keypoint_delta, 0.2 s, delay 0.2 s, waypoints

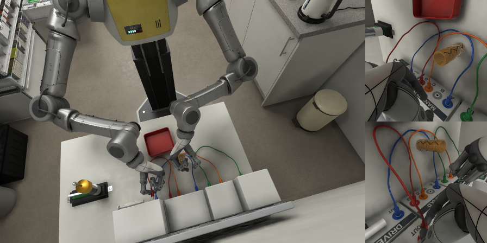R -152 789 89, -3 56 -83, 87 42 26, 1, tips 18 38 122, 19 61 124, 7 49 68, -11 46 61. L -3 792 179, 48 53 -70, 85 -48 22, 9, tips 17 -33 122, 18 -70 124, 7 -47 80, -11 -43 71. Base. Camera 1811, -4 90 44, 100 5 0

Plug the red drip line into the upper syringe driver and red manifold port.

R505501494494496498486492494t502516494i503484491m500499501r500500501 L499501501505495500498500498t500500500i500500500m500500500r500500500 B500500500
